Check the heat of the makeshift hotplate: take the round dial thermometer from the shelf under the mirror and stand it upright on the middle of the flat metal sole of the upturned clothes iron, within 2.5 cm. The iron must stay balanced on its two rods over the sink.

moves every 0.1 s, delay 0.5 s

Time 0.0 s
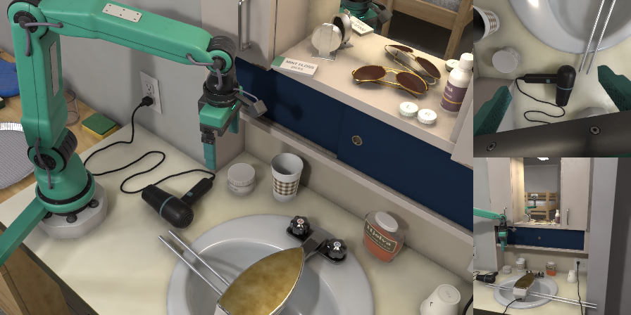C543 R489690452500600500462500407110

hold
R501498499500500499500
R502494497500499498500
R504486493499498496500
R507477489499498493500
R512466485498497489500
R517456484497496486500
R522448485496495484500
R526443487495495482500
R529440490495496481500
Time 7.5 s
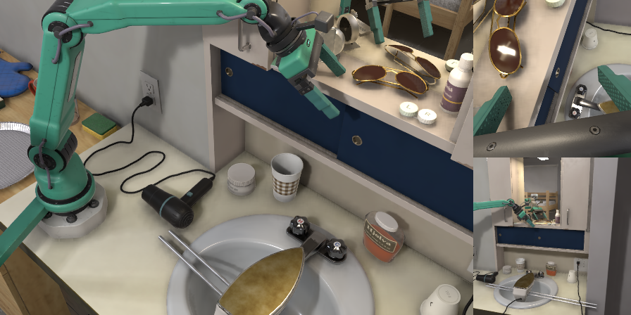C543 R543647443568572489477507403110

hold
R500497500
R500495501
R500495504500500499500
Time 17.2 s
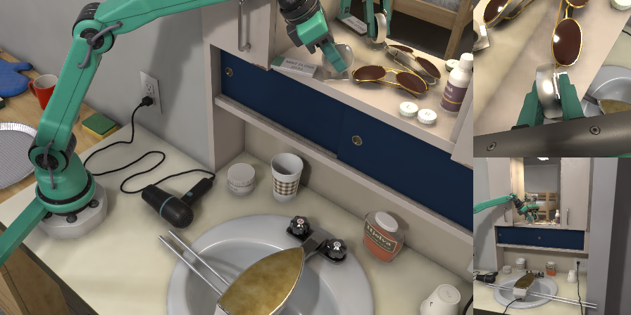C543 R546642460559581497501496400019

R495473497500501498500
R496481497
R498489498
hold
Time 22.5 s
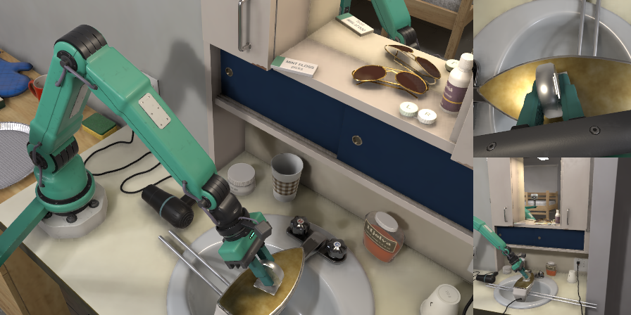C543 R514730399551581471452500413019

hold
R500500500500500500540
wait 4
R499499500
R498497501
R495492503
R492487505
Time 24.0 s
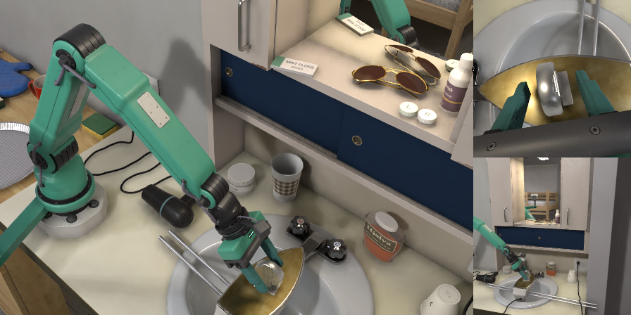C543 R513729399551581471452500413059

R480469511
R484476508
R489483506
R494490503
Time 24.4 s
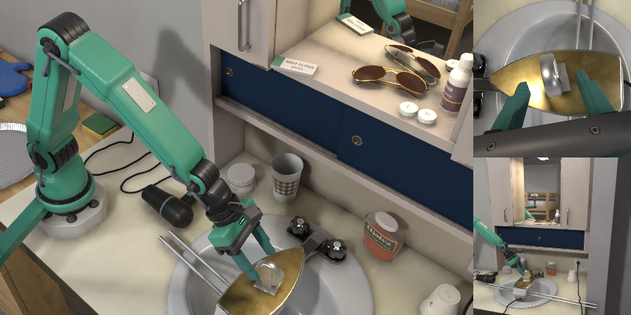C543 R509721402551581471452500413059

hold
hold
hold
R500500500
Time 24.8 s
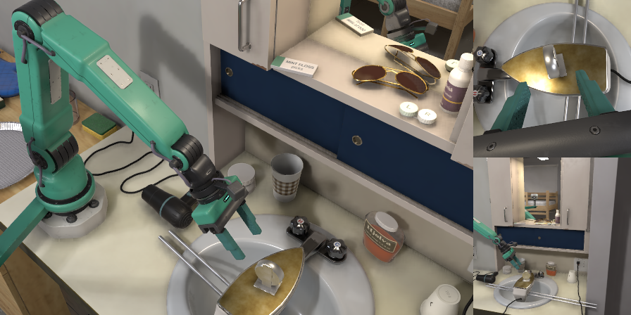C543 R502710406551581471452500413059

hold
hold
hold
hold
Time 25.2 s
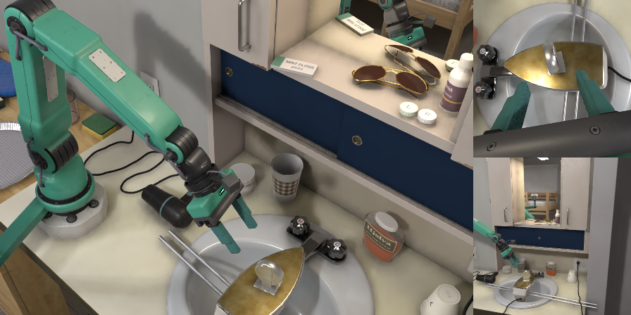C543 R500707407551581471452500413059

hold
hold
hold
hold
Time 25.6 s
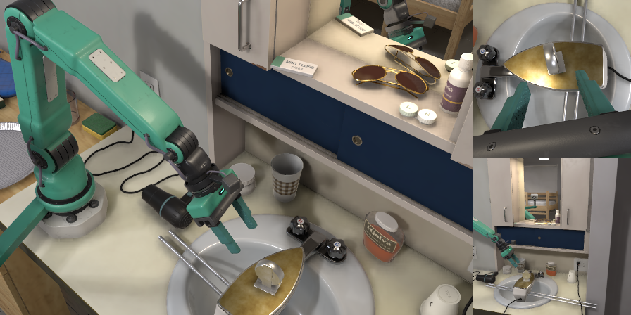C543 R500707407551581471452500413059

hold
hold
hold
hold
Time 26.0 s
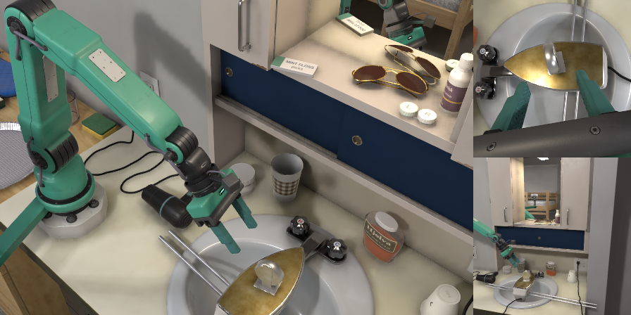C543 R500707407551581471452500413059

done
